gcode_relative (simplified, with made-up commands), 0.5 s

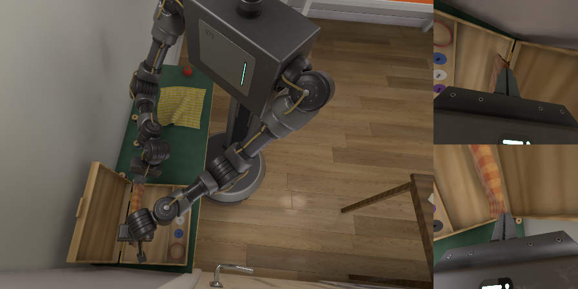R 548 -56 173, 54 -16 -82, 57 -65 50, 2. L 701 104 175, 36 -17 -92, 66 -65 37, 2. Base. Camera 559 352 1155, -32 -27 -91, -69 72 3

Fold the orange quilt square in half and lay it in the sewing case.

T1 G91 G1 X16.6 Y11.4 Z-49.6 A-0.1 B1.6 C-3.1 S4.8
T2 G91 G1 X24.3 Y1.4 Z-50.1 A-1.9 B-2.3 C-3.3 S0.0
